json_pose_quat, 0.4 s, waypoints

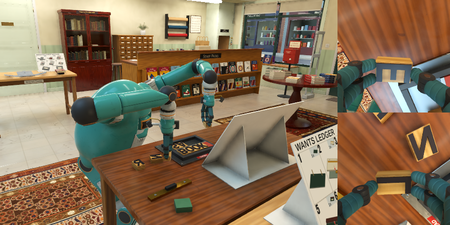R 385 -307 74, 1 0 -100, -25 97 0, 45, tips 0 -31 145, 12 32 147, -12 31 146. L 479 70 90, 1 -1 -100, 47 -88 1, 45, tips 0 31 145, 12 -31 146, -12 -31 146. Base. Camera 675 -1169 529, -30 90 -30, 95 32 2
{"right": {"position": [0.385, -0.307, 0.074], "rotation": [0.005, -0.128, 0.992, 0.001], "gripper": 0.045, "thumb": [0.000, -0.031, 0.145], "index": [0.012, 0.032, 0.147], "middle": [-0.012, 0.031, 0.146]}, "left": {"position": [0.479, 0.070, 0.090], "rotation": [0.005, 0.970, 0.243, 0.003], "gripper": 0.045, "thumb": [0.000, 0.031, 0.145], "index": [0.012, -0.031, 0.146], "middle": [-0.012, -0.031, 0.146]}, "base": [0.000, 0.000, 0.000]}

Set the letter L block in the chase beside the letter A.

{"right": {"position": [0.398, -0.214, 0.092], "rotation": [0.023, -0.280, 0.959, -0.028], "gripper": 0.030, "thumb": [0.000, -0.014, 0.141], "index": [0.012, 0.018, 0.144], "middle": [-0.012, 0.018, 0.144]}, "left": {"position": [0.480, 0.071, 0.090], "gripper": 0.031, "thumb": [0.000, 0.016, 0.140], "index": [0.012, -0.018, 0.144], "middle": [-0.012, -0.018, 0.144]}, "base": [0.000, 0.000, 0.001]}
